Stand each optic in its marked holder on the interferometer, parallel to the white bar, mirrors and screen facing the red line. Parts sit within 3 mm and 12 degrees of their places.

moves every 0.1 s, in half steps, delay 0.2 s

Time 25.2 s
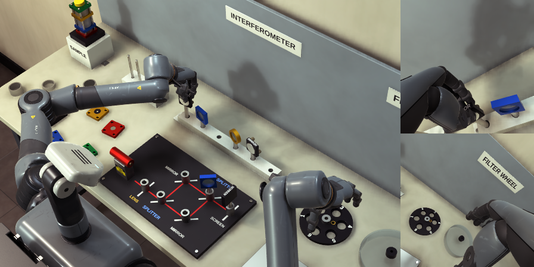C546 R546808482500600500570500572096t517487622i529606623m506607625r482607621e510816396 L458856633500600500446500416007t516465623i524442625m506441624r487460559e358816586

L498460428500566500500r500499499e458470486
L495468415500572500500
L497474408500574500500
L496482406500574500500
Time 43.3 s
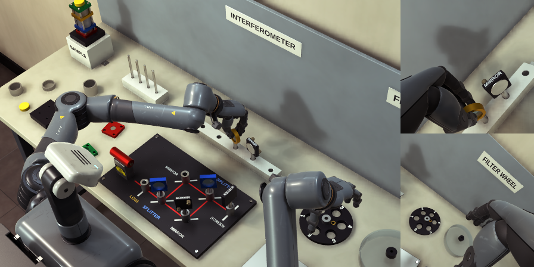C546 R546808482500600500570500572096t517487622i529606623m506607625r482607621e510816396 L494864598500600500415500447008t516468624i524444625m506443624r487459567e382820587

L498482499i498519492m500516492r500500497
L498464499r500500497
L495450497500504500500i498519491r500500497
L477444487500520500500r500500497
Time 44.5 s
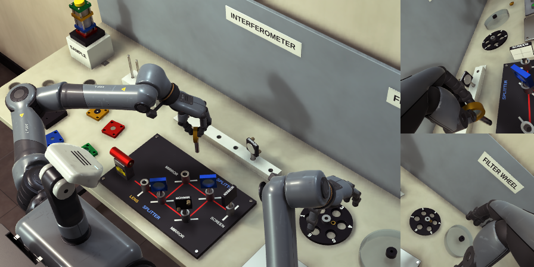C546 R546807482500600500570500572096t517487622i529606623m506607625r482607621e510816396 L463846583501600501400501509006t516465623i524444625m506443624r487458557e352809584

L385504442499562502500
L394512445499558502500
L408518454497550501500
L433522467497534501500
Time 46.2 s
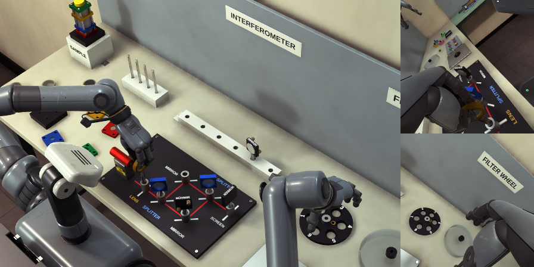C546 R546807482500600500570500572096t517487622i529606623m506607625r482607621e510816396 L425853564502600497426504567006t516465623i524444625m506443624r486458557e324792564

L500512500
L500512500
R500500500 L500510500
L500510500
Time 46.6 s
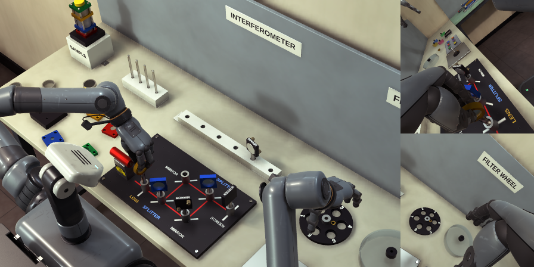C546 R546808482500600500570500572096t517487622i529606623m506607625r482607621e510816396 L425855564502600497426504567006t516465623i524444625m506443624r486458557e324793564

L500510500
L500512500
L500512500
L498510499
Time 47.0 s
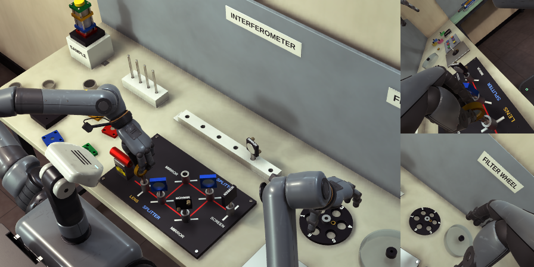C546 R546808482500600500570500572096t517487622i529606623m506607625r482607621e510816396 L425858564502600497426504567006t516465623i524444625m506443624r486458557e325793565

L498510499t505468486m500515492
L500510500t502484495i499509497m500508497
Lt500501500i500499500m500501500
L500502500m500499500
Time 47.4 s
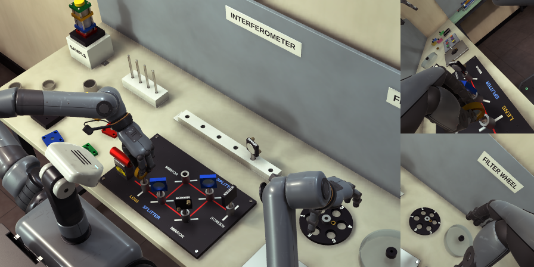C546 R546808482500600500570500572096t517487622i529606623m506607625r482607621e510816396 L425860564502600497426504567006t516466623i524444625m506443624r486458557e325794565

Lt500501500i500498500m500498500
Lt500501500i500498500m500498500
Lt500502500i500497500m500497500
Lt500508499i501490499m500492499r500501504
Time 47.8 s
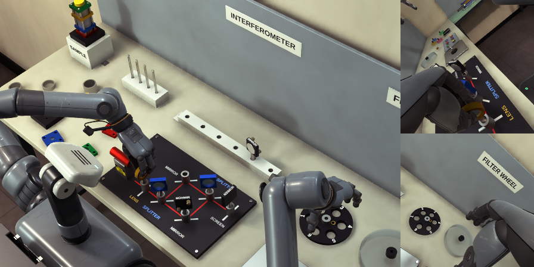C546 R546808482500600500570500572096t517487622i529606623m506607625r482607621e510816396 L425861564502600497426504567011t516468624i525441625m506441625r486458557e325794566

Lt501506500i501492500r500501505
Rr501490501 Lt501503500m500495500r500501505
Rr504458495 Li500499500r500501505
Rr505437468 Lr500501505
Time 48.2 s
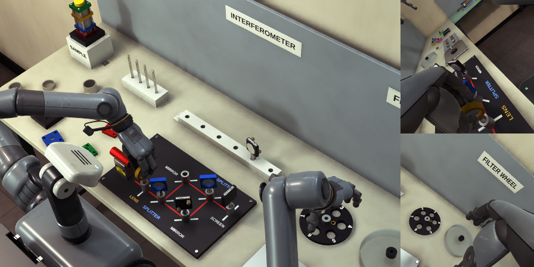C546 R546808482500600500570500572096t517487622i529606623m506607625r482606621e510816396 L425861564502600497426504567025t517474623i525433625m506434624r487459561e325794566

Rr503450449
Rr501479455
Lr500500501
Rr500500493
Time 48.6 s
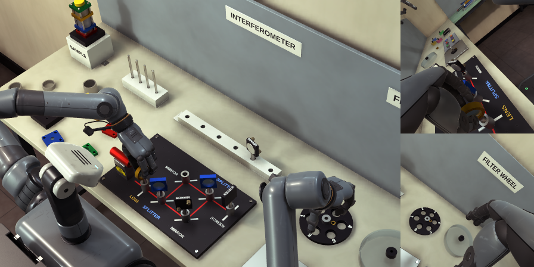C546 R546808482500600500570500572096t517487622i529606623m506607625r487540580e510816396 L425861564502600497426504567025t517474623i525433625m506433625r487460566e325794566

Rr500500498
R496504509t500506502i499494501m500494500r500500499 L500488500
R489508527500502500500t500511502i499489501m500488500 L500468500
R480514554500504500500t500512501i499489500m500488500 L497440501
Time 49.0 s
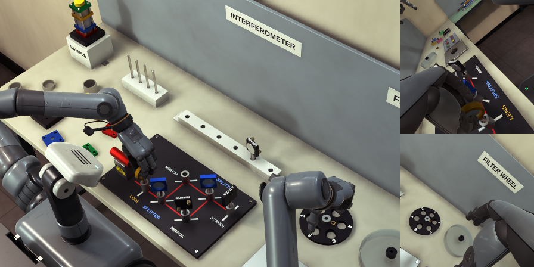C546 R546808482500600500570500572096t517487622i529606624m506607625r487540567e510816396 L425861564502600497426504567025t517474623i525433625m506433625r487460567e325794566

R471524579500506500500t500512500i499488500m500488500e508454520 L496410502
R464530596500506500500t500510500i499488500m500488500e529478551 L491390506
R462534607502506501500t500511500i499487500m500488500e546512582 L484384513502500501500
R459536615503504499500t500513500i499488500m500488500e550532604 L478394521503500502500
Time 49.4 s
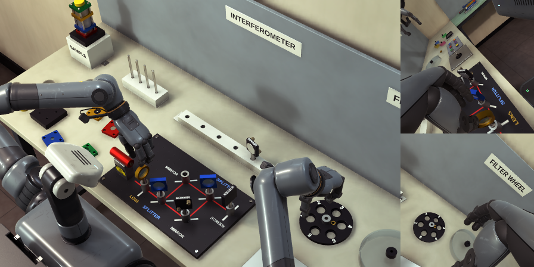C546 R541812495500600499572501569071t517503624i527590625m506591625r487540567e510808398 L425845564502600497426503567025t517474623i525433625m506433625r487460567e324791563

R455538620501504498500t500511500i499488500m500488500 L473422525
R455538617501506498500t500510500i499488500m500488500 L473456525501500503500
R453540616t500509500i500495500m500495500 L480482518501500503500
R456542615503504499500t500508500i500496500m500495500 L490496510
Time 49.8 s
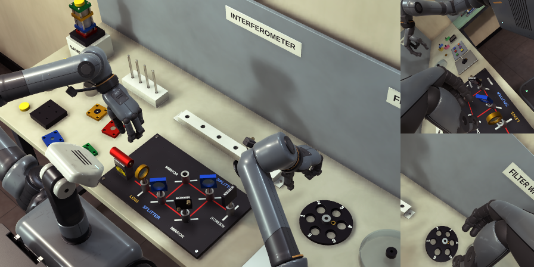C546 R533820520500600499575501566041t517516624i526573625m506575625r487540567e520813420 L420826569501600499426501567025t517474623i525433625m506433625r487460567e322788559

R457544613502506501500t500504499i500496499m500496499r500500499 L498500503502500501500
R458546612502506501500t500500499i500499500m500499500
R457548613501504498500t500504499i500498500m500498499
R457550613501504498500t501515497i500494499m500494498r500500498
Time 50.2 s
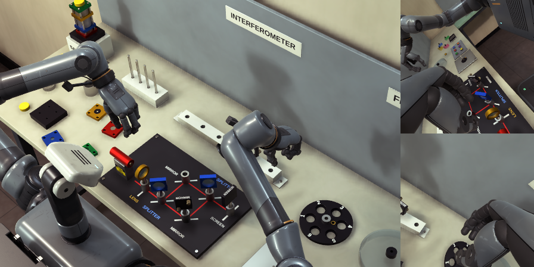C546 R524829545500600499578501563026t517525623i525567624m506568624r487540567e523818445 L418824571500600500426500567025t517474623i525433625m506433625r487460567e321787558

R459554610502504501500t500501500i500501500m500499500r500500501e466512597
R463560605502504501500i500502500m500501501r500500501e462508585
R467566599503504499500t499493502
R472564580503504499500
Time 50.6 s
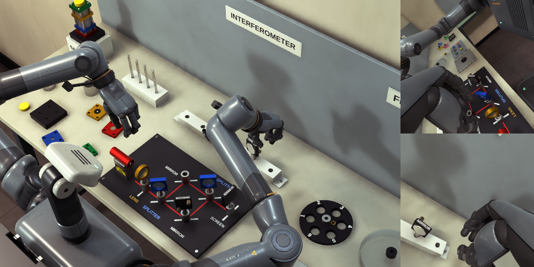C546 R515840569500600499580501561018t517531622i525565624m506566624r487540566e517821468 L418825571500600500426500567025t517474623i525433625m506433625r487460567e321788559

R482554551
R492540526
R500524510
R502510501
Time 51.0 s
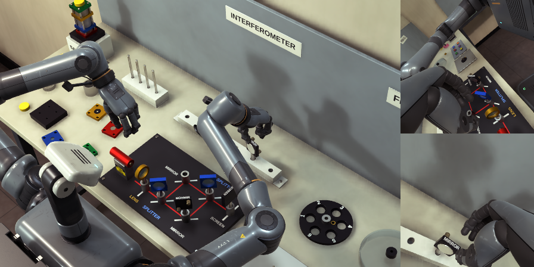C546 R509852584501600499581500559025t517526624i525567624m506567624r487540567e509824482 L418825571500600500426500567025t517474623i525433625m506433625r487460567e321787559

hold
R501502498
hold
hold
